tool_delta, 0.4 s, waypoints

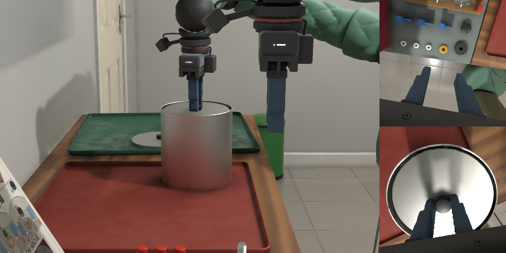R 13 295 1415, 1 100 3, 26 -3 96, 24. L 114 193 827, 0 100 0, 9 0 100, 38. Base. Camera 479, 0 24 97, 100 0 0

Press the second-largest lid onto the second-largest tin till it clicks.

R500501505502500500476 L500500500500500501500
